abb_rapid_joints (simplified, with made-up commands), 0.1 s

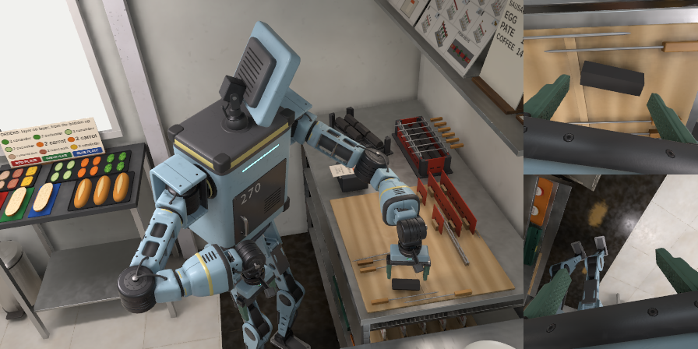R joints 86 67 -91 136 77 -85 70, 298 -269 134, 0 0 -100, 0 -100 0, 110. L joints 77 15 -71 59 65 -90 -16, 568 135 69, -1 1 -100, -84 -55 0, 100. Torso joints 510. Base. Camera 1040 -855 1337, -59 54 -61, 73 67 -12
T_ROB_R: MoveAbsJ [86.4,66.8,-90.7,136.0,77.4,-84.8,69.7], v10, fine, tool0;
T_ROB_R: g_MoveTo 110.0;
T_ROB_L: MoveAbsJ [77.0,14.9,-71.3,58.7,64.9,-89.8,-16.3], v10, fine, tool0;
T_ROB_L: g_MoveTo 100.4;
Set_torso [509.9];
Set_base [0.0,0.0,0.0];

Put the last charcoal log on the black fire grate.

T_ROB_R: MoveAbsJ [86.5,66.9,-90.7,136.1,77.4,-84.9,69.7], v10, fine, tool0;
T_ROB_L: MoveAbsJ [76.0,14.5,-74.0,56.5,65.6,-86.1,-16.6], v200, fine, tool0;
